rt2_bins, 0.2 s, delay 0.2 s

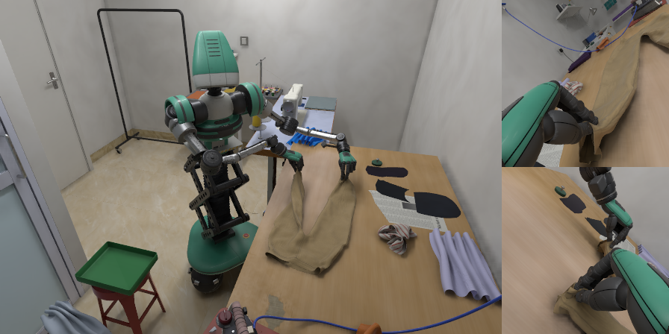R 370 286 882, 12 18 -98, 58 79 21, 0, tips 14 40 126, 23 51 126, 7 52 127, -10 43 56, -22 42 51. L 565 434 877, 37 -26 -89, -74 50 -45, 0, tips 15 -42 125, 26 -48 125, 6 -49 126, -11 -43 56, -22 -41 51. Base. Camera 1410 -700 1731, -72 48 -51, 56 83 -1

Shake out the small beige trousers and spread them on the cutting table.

0 128 128 128 128 128 128 255 128 128 128 128 128 128 128 128 128 128 128 128 128 128 128 125 127 122 129 129 128 255 128 128 128 128 128 128 128 128 128 128 128 128 128 128 128 128 128 128
